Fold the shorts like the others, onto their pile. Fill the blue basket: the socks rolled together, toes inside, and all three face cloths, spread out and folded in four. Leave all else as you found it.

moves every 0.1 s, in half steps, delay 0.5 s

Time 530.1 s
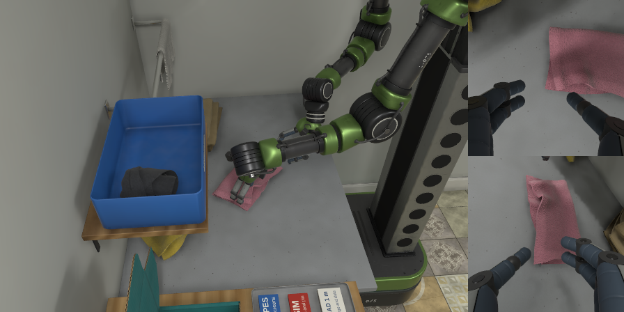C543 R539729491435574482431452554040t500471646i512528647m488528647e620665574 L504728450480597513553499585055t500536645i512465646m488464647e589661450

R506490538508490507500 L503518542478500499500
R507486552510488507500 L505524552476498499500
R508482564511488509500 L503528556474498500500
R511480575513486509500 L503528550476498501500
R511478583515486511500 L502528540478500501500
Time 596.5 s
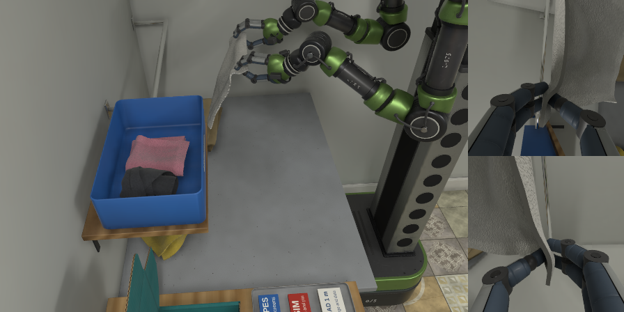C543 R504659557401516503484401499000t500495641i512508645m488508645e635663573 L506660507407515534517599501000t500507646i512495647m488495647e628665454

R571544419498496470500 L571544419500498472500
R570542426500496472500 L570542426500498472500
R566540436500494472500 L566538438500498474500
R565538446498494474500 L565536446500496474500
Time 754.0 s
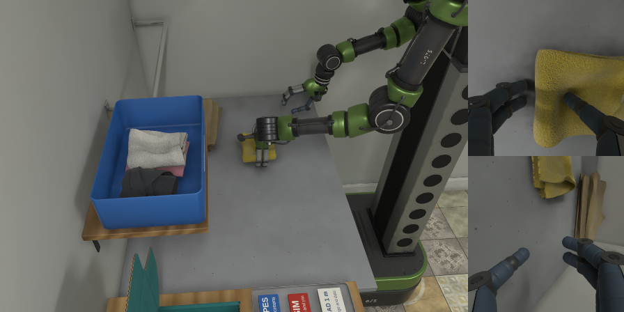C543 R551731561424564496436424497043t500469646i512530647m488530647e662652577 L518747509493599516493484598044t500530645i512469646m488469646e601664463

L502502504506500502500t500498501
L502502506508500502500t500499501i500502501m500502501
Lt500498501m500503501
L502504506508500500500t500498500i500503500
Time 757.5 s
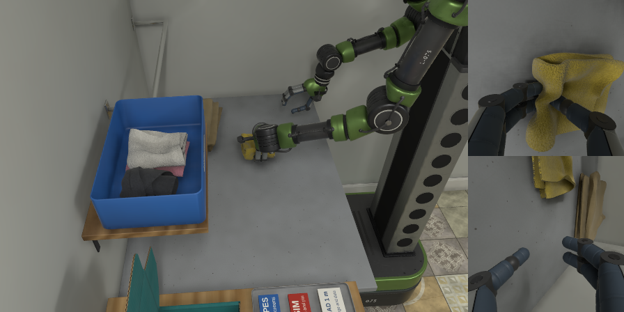C543 R550731561424564496436424497043t500469646i512530647m488530647e662652577 L518747513492595530493470595006t500511642i512488645m488487645e601664462

L503432510483500515500
L502424508493500516500
L502418506497500516500
L504410504499500516500m500514495
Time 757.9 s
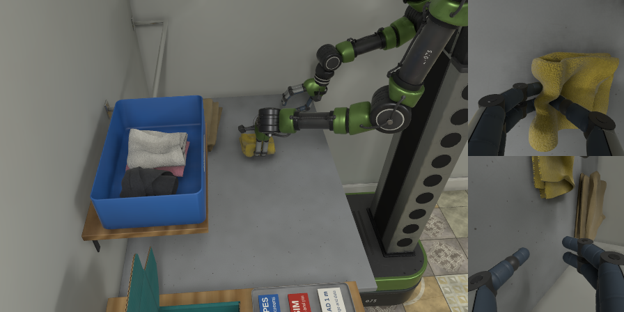C543 R550731561424564496436424497043t500469646i512530647m488530647e662652577 L518741514488599509496490599005t500510642i512487645m488488644e604664464

L502406504499500516500
L498406498501500514500t500484492
L494412492499500514500m500514494
L491414489499500514500
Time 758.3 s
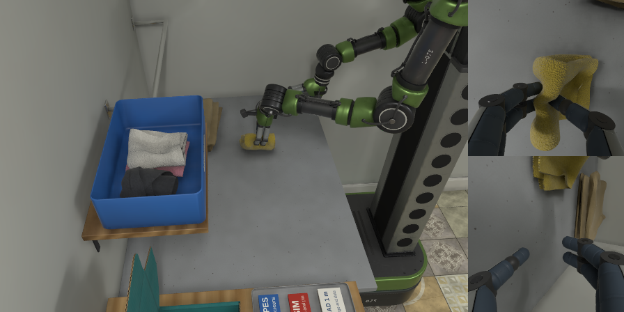C543 R550731561424564496436424497043t500469646i512530647m488530647e662652577 L518730516480598499496500600005t500510642i512487645m488488644e608665463

L489416485499500514500
L485408481499500516500
L483406479499500518500
L487428483499500514500
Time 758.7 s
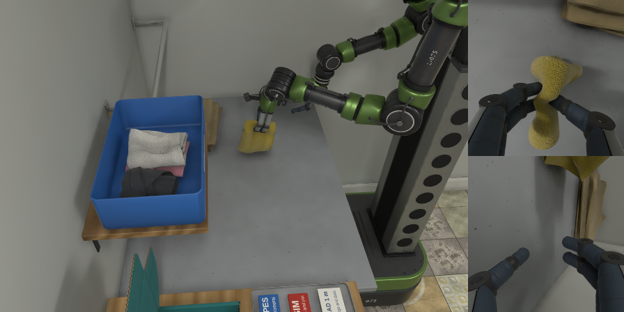C543 R550731561424564496436424497043t500469646i512530647m488530647e662652577 L518715516472596499496500600005t500510642i512488645m488488645e612665461

hold
L498484494500500504500
hold
hold
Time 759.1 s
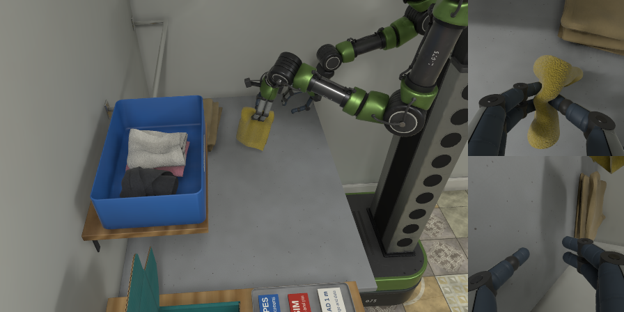C543 R550731561424564496436424497043t500469646i512530647m488530647e662652577 L515701514464593498496500600005t500510642i512488645m488488645e613665461

hold
hold
hold
hold
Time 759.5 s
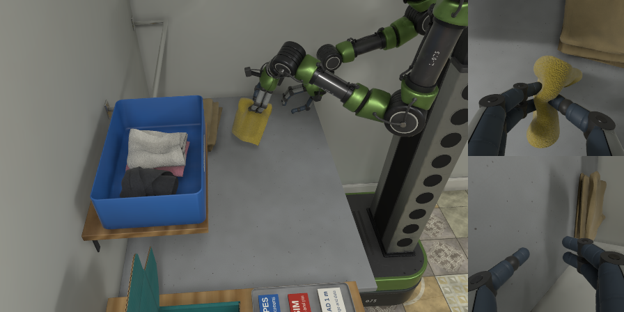C543 R550731561424564496436424497043t500469646i512530647m488530647e662652577 L514694512459591498496500600005t500510642i512488645m488488645e613666461

hold
hold
hold
hold
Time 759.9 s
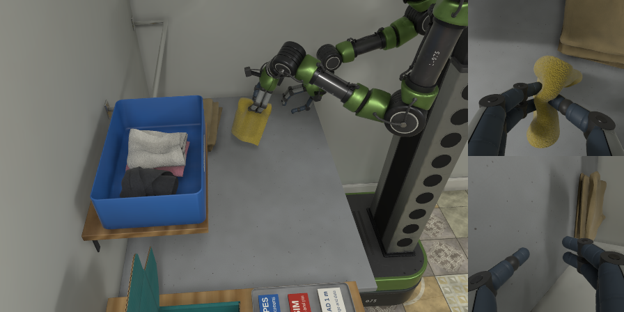C543 R550731561424564496436424497043t500469646i512530647m488530647e662652577 L514694512459591498496500600005t500510642i512488645m488488645e613666461

hold
hold
hold
hold
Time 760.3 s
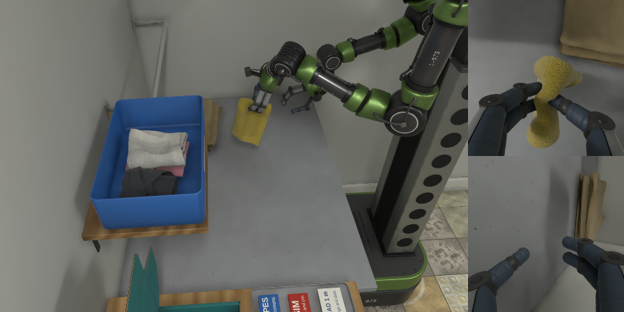C543 R550731561424564496436424497043t500469646i512530647m488530647e662652577 L514694512459591498496500600005t500510642i512488645m488488645e613666461

hold
hold
hold
L496484496500500502500
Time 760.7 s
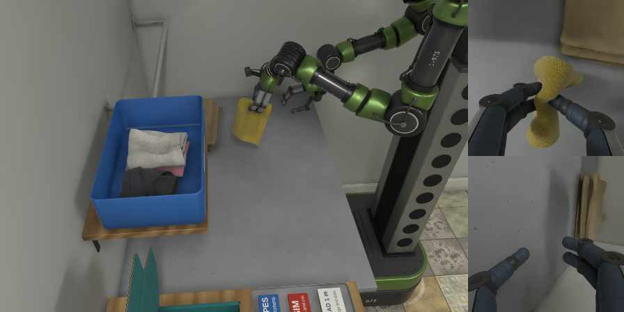C543 R550731561424564496436424497043t500469646i512530647m488530647e662652577 L514694512459591498496500600005t500510642i512488645m488488645e613666461

L491466491500500506500
L485448485500500508500
L483440483498500508500
L481436481498500508500
L479432479
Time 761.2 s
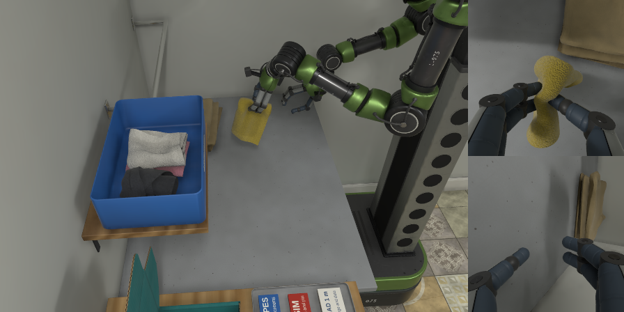C543 R550731561424564496436424497043t500469646i512530647m488530647e662652577 L514694512459591498496500600005t500510642i512488645m488488645e613666461

L477426477500500508500
L474420476500500508500
L472414474500500508500
L470412474498500508500
